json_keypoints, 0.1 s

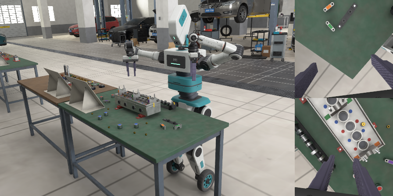R 344 -336 273, 0 0 -100, 71 -70 0, 44. L 330 333 351, 0 0 -100, -71 -71 0, 128. Base. Camera 1666 1448 763, -61 -73 -30, -76 65 -5
{"right": {"points": [344.5, -336.0, 393.3, 321.5, -313.3, 273.4, 366.8, -358.1, 273.2]}, "left": {"points": [329.9, 333.3, 471.1, 277.7, 281.0, 351.1, 382.4, 385.6, 351.2]}, "base": [0.0, 0.0, 0.000]}

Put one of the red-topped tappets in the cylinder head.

{"right": {"points": [345.0, -344.6, 389.3, 322.0, -321.8, 269.4, 367.3, -366.7, 269.2]}, "left": {"points": [330.1, 333.6, 471.0, 277.9, 281.3, 351.0, 382.6, 385.9, 351.1]}, "base": [0.1, 0.0, 0.000]}
